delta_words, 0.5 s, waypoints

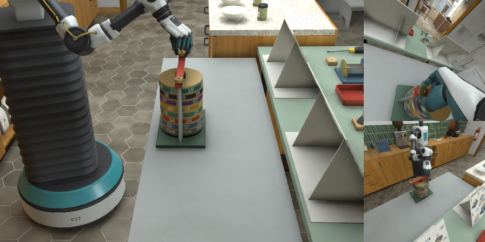R -15 609 1424, 0 100 1, 88 0 -48, 11, tips 16 29 124, 15 66 125, 7 43 64, -10 41 58, -22 41 52. Base. Camera 878, -1 54 84, 100 2 0

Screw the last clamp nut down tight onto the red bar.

R up 1 away 2 cw 60 tipleft 1 close 11t501508498i502491498m500501499r500502499l500501499 B500500500
